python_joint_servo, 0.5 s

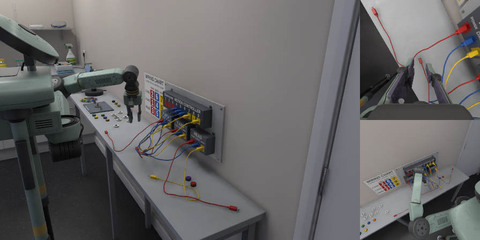R joints -95 112 67 117 75 100 88, 578 248 183, 11 25 -96, 92 -40 0, 28. Torso joints 597. Base. Camera 212 -1123 678, 39 86 -34, 91 -41 1
arm.servo_j([-1.662, 1.955, 1.162, 2.035, 1.313, 1.750, 1.532])
arm.gripper.move(0.028)
torso.move(0.597)
base.move(0.000, 0.000, 0.000)

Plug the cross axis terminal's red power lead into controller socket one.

arm.servo_j([-1.584, 1.928, 1.305, 2.090, 1.366, 1.737, 1.094])
